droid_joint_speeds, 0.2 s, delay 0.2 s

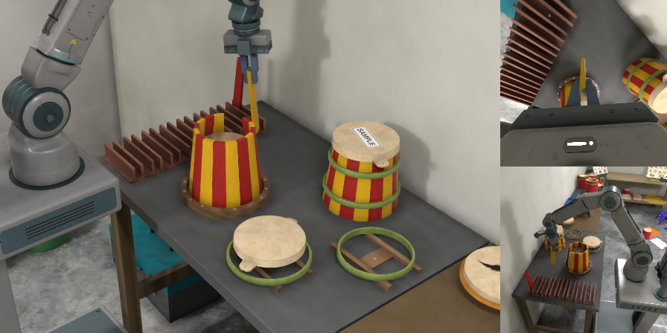R joints 2 31 -2 93 -7 54 -37, 603 -52 234, 2 -11 -99, 60 -79 10, 10. Torso joints 524. Camera -479 -1368 1071, 53 65 -54, 78 -63 1

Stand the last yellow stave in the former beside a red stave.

[0.45, -0.16, 0.35, 0.32, -0.09, -0.28, -1.43, 1.00, 0.000]
